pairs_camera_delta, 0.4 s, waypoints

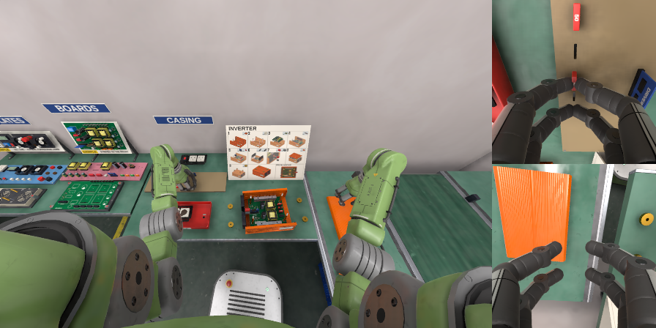R 430 151 703, 0 62 79, -100 7 -5, 26, tips 19 -21 146, 18 21 146, -18 21 146, -18 -21 146. L -288 115 863, 21 60 77, 0 -79 62, 0, tips 18 7 146, 18 -8 146, -18 -5 145, -18 4 146. Base. Head 7 52. Camera 1602, 0 -62 -79

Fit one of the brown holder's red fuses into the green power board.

R: position x=+0 y=+0 z=+0 rotation rx=+0.0 ry=+0.0 rz=+0.0 grip=+1 thumb thumb_x=+0 thumb_y=-1 thumb_z=+0 index index_x=+0 index_y=+0 index_z=+0 middle middle_x=+0 middle_y=+0 middle_z=+0 ring ring_x=+0 ring_y=+0 ring_z=+0 | L: position x=+0 y=-12 z=-15 rotation rx=-0.1 ry=+0.1 rz=+0.1 thumb thumb_x=+0 thumb_y=-20 thumb_z=-12 index index_x=+0 index_y=+30 index_z=-18 middle middle_x=+0 middle_y=+29 middle_z=-19 ring ring_x=+0 ring_y=-29 ring_z=-19 | base forward=+0 left=+0 turn_left=+0.0
